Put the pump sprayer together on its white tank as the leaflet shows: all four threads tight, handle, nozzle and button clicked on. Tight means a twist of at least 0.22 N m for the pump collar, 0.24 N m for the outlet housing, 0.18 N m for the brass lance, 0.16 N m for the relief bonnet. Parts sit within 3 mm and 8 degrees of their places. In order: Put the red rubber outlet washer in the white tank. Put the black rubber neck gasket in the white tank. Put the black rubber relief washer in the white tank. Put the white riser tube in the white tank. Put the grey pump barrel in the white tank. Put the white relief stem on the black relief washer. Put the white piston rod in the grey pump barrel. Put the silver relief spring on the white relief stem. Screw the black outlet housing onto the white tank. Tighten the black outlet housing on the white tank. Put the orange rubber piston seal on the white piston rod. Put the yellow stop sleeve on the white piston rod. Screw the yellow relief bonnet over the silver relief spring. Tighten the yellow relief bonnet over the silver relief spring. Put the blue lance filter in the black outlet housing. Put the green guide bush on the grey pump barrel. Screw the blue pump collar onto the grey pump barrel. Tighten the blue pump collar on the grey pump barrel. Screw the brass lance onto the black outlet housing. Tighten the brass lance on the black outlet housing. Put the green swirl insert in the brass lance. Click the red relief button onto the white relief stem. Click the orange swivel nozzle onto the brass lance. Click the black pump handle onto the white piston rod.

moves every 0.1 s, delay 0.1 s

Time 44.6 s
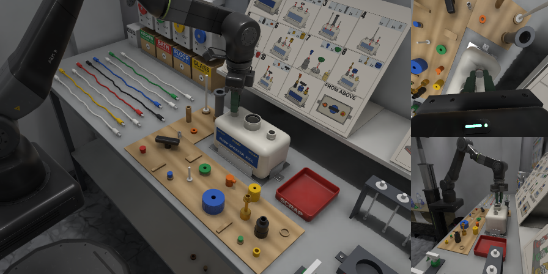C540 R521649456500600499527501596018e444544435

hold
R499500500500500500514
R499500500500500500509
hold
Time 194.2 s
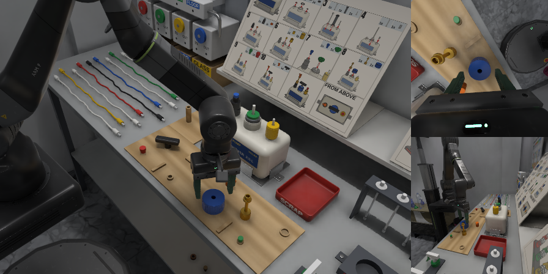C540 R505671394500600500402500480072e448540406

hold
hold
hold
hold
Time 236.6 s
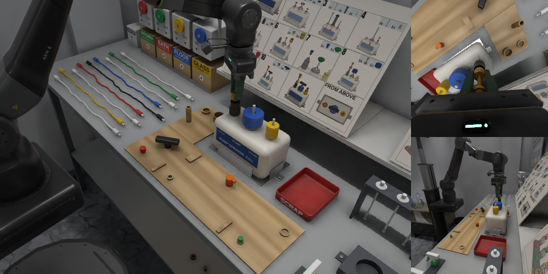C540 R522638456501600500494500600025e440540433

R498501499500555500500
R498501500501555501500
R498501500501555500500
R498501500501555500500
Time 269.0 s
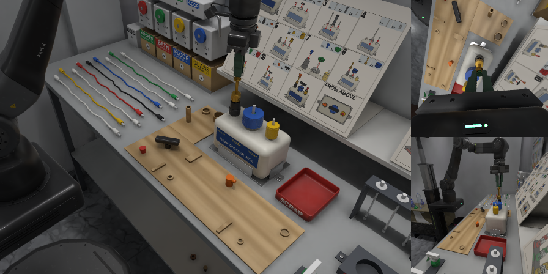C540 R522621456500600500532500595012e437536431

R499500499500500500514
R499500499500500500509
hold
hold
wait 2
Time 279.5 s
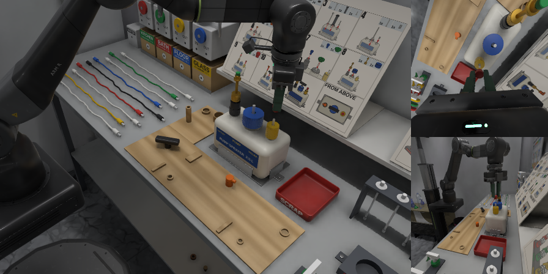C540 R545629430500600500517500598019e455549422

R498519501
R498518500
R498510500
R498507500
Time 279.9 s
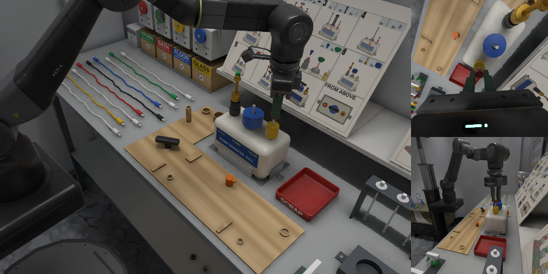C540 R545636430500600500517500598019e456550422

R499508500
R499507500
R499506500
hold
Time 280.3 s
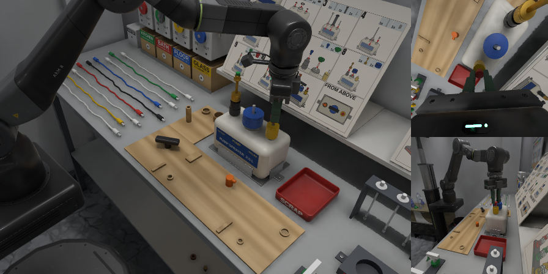C540 R545638430500600500517500598019e457551422

hold
R498500500
R498497500
hold
hold
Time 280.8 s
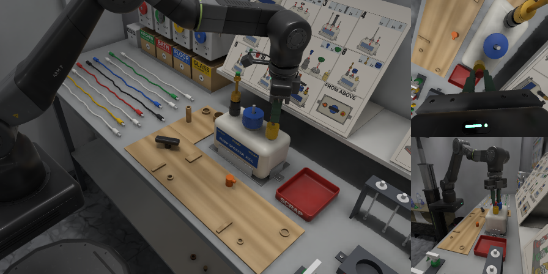C540 R545638430500600500517500598019e456551422

hold
hold
R499497500500500500515
R499497500500500500509
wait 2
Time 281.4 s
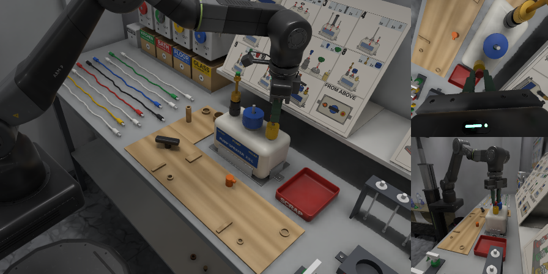C540 R545638430500600500517500598033e456551422

hold
hold
hold
hold
R497485499500505500500
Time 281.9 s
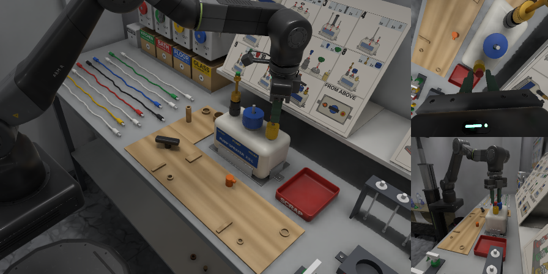C540 R545638430500600500517500598028e456551422

R494473497500510500504
R486475492500514500500
R478489487500516500505
R471509482500517500500
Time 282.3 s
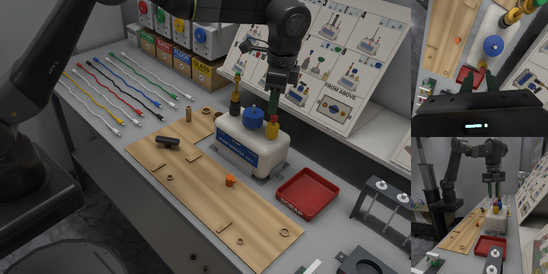C540 R541630428500600500532500595031e453547421

R466525479500517500500
R465534479500516500500
R466537480500515500503
R470542482499514500500
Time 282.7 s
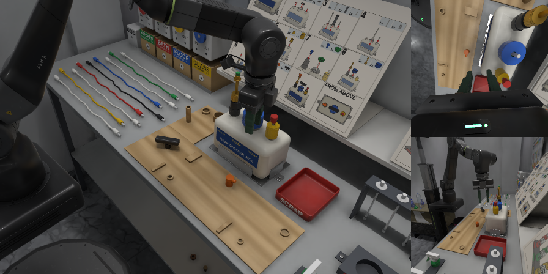C540 R528641419500600501554499584036e446539417

R474545485499513500500
R480549489500508500500
R485549492
R491542495
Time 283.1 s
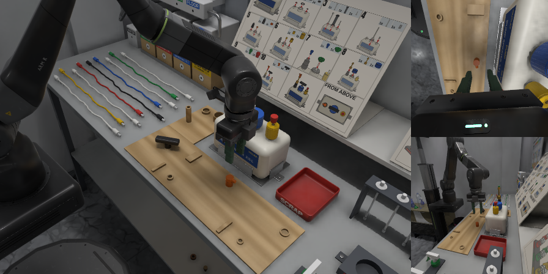C540 R518664413500600500566500575036e449542416

R495532498
R497517499500500500500
hold
hold
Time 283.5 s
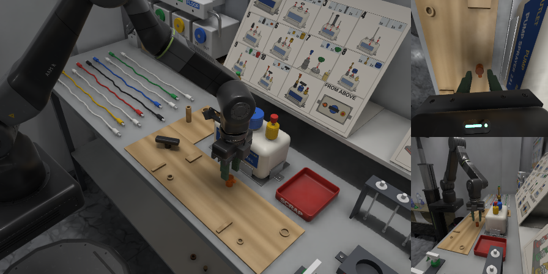C540 R517673413500600500566500575036e453546416

hold
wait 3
R499511500
R499521500500499500500
R500521500
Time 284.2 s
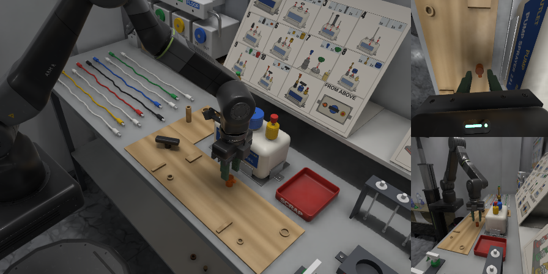C540 R517674413500600500566500575036e454547416

R499513500
hold
R498501500
hold
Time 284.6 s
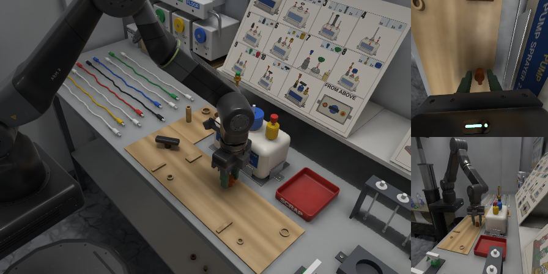C540 R517681413500600500566500575036e458551417

R499499500500500500493
hold
hold
R499499500500500500493
hold
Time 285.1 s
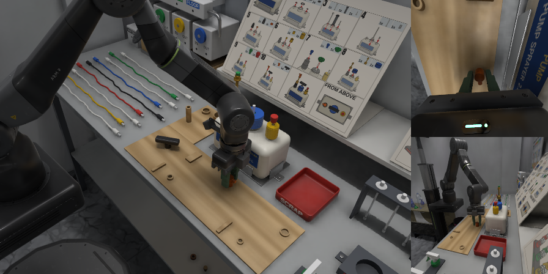C540 R517681413500600500566500575022e458551417

R499499500500500500493
hold
hold
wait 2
R495485501500488499500
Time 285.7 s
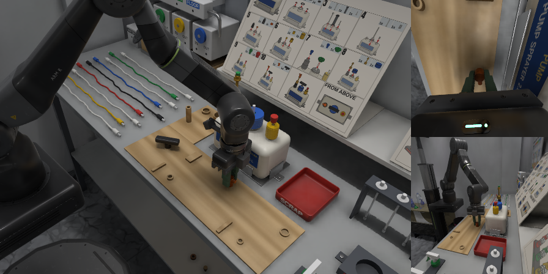C540 R517681413499600500566500575021e458551417

R489469502500475499500
R482456504500464500500
R478452505500456500500
R478450508500452500500
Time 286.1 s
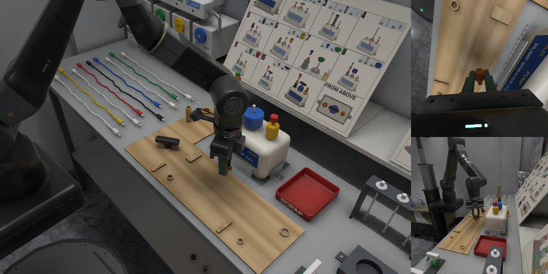C540 R511665414501600500522500598021e446539416

R481451511500451501500
R486452516499450501500
R492454520500450500500
R498456524500450500500
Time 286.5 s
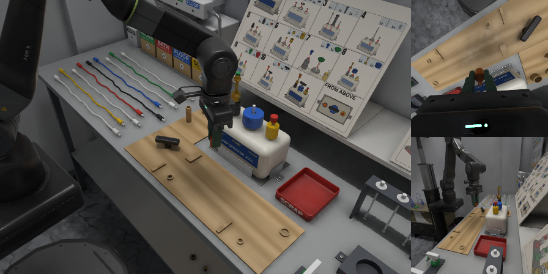C540 R505647419500600500459500591021e434531416

R503458528500450500500
R509459532500450500500
R513461535500451500500
R517464537500452500500
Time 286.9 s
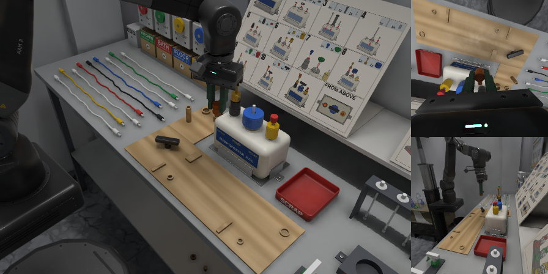C540 R508627434500600500405500532021e426527419

R520466538500453500500
R521467538500453500500
R520469537501454500500
R517478532501457500500
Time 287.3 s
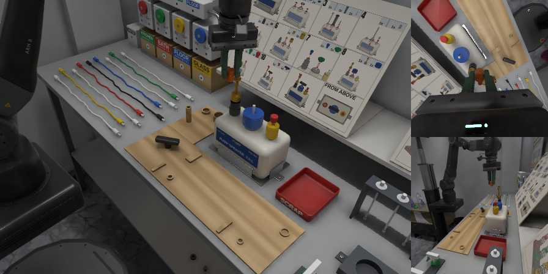C540 R516615448500600500404500472021e429530424

R512489524500462500500
R506496513500477500500
hold
hold
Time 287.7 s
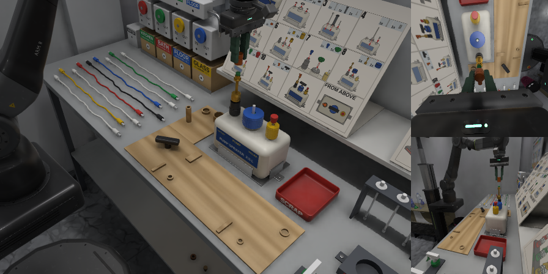C540 R521610457500600500425499434021e434534430

hold
hold
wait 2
R499509500500499499500
R499518500500498499500
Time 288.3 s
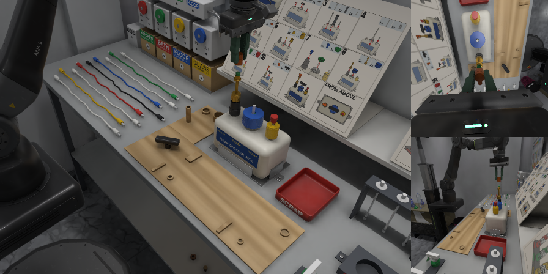C540 R521610456500600500425500434021e434534430

R499517500
R499509499
R498506499
R498506500
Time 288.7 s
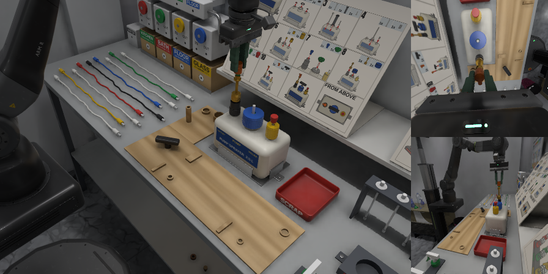C540 R521617456500600500426500432021e435535430

R499506500
R499506500
R498507500
R498508500
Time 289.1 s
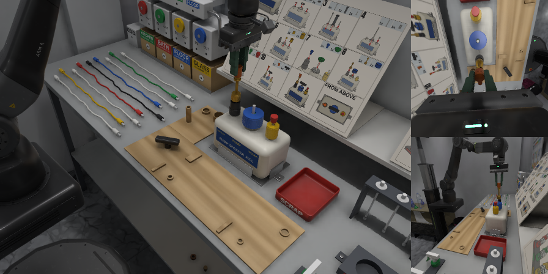C540 R521620456501600500426500432021e436535430

R498509500
R499511500
hold
hold
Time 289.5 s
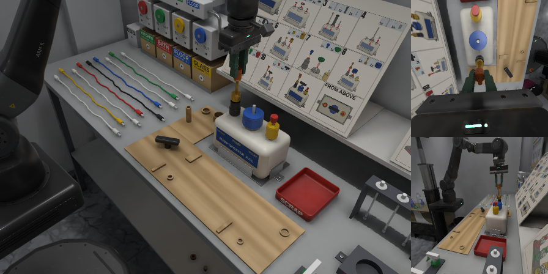C540 R521621456501600500426501432021e436536431

R498504500
R498502500
R498500500
R498498500
R498497500
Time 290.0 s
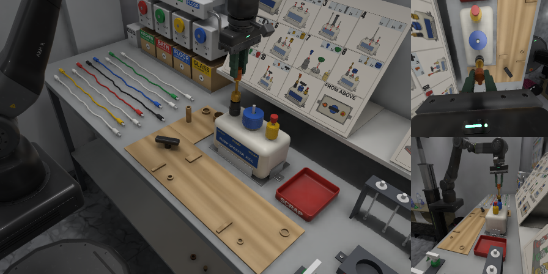C540 R521621456500600500426500432021e436536431

hold
hold
R498497500500500500515
R498497500500500500509
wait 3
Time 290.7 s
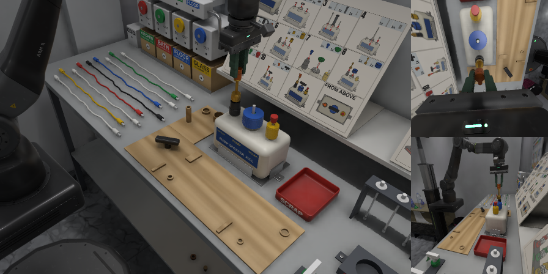C540 R521621456500600500426500432036e436535430

R499500500
hold
hold
hold
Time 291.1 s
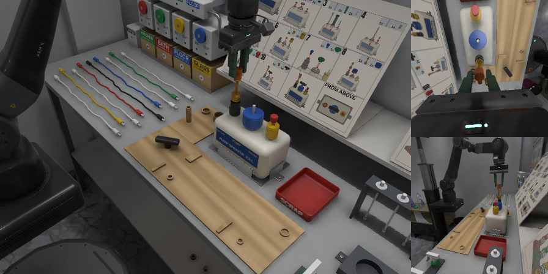C540 R521621456500600500426500432030e436536431

hold
R497485499500496500500
R493471499500493500503
R479469498500488499500
R465478497500484500500
R453490496500483500500
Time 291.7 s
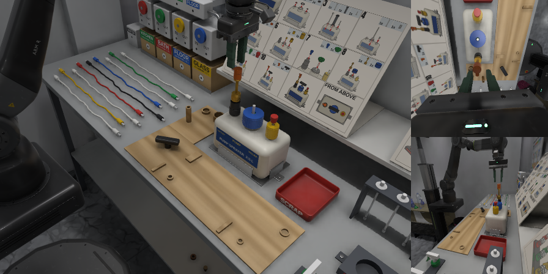C540 R516611456501600500436500423033e427530427

R449502496500483500500
R449512496500483501500
R453518496500482501503
R458524496500482501500
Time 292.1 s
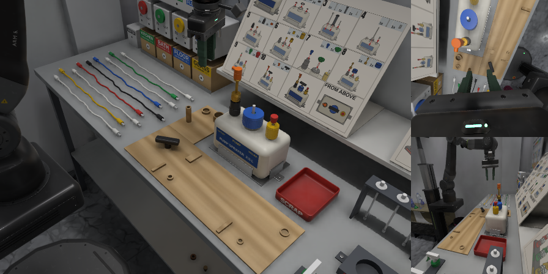C540 R495613454500600500457500410036e412522422

R463529496500483500500
R467536497500489500500
R471541497500495500500
R476547497
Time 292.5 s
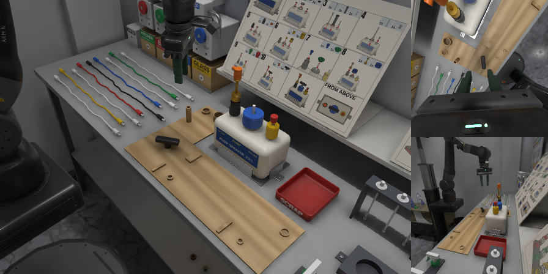C540 R482624453500600500476500403036e407520421

R480550498
R485551499
R488552499
R492553499
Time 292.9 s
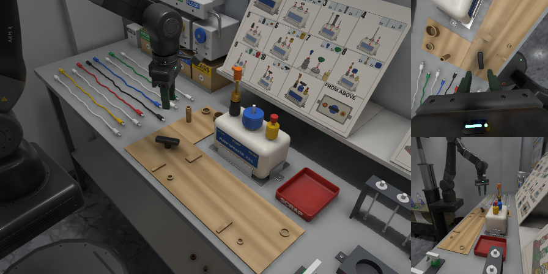C540 R473648452500600500477500403036e414524429

R494551499
R497542499
R498532499
R499517499
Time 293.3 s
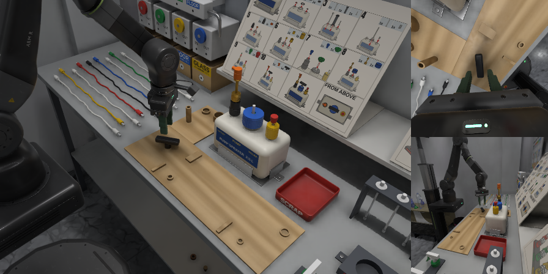C540 R471669452500600500477500403036e425532437

hold
hold
hold
hold
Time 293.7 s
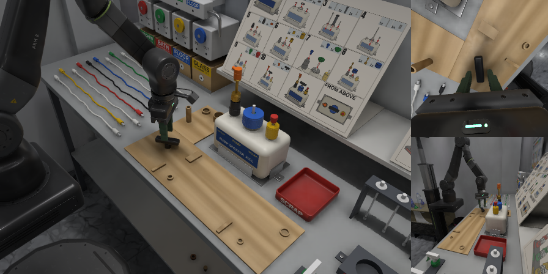C540 R471671452500600500477500403036e426533438

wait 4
R500500500
hold
hold
R499499499
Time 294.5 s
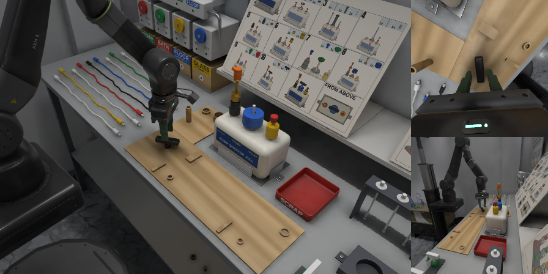C540 R471672452500600500477500403036e426533438

hold
R499501499
R499509499
R499516499
R499516500
R499511500
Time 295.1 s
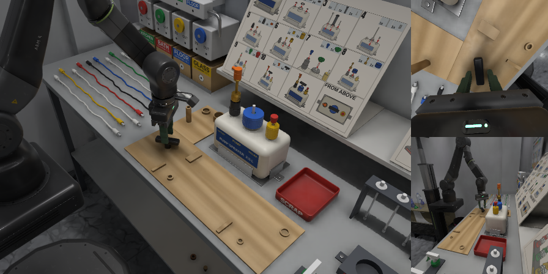C540 R471675452500600500477500403036e429535440

hold
R499501499
hold
R499499500500500500493
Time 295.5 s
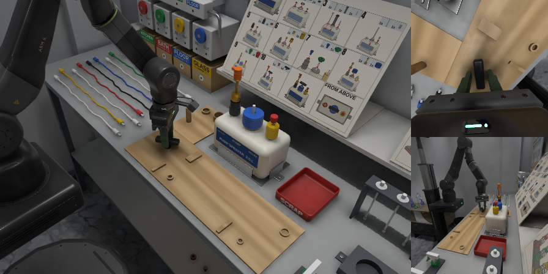C540 R471678452500600500477500403036e431537441

R499499500
hold
R499500499500500500493
hold
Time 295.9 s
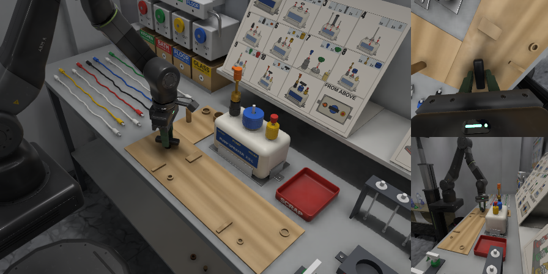C540 R471678452500600500477500403022e431537441

R499499499500501500493
hold
R500499500
hold
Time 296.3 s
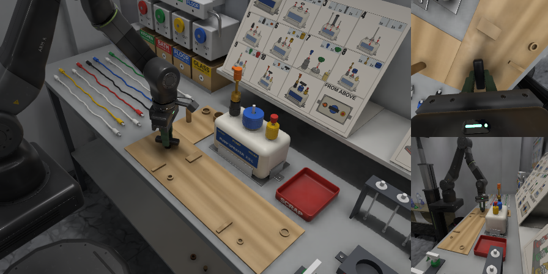C540 R471678452500600500476500403021e431537441

R499499500500500500493
R499499499500499500504
hold
hold
hold
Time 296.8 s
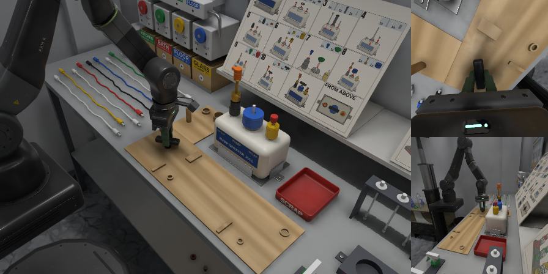C540 R471678452500600500477500403021e431537441

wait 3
R501485497500503500500
R503471491500506500500
R507462481501508500500
R512461473500509500500
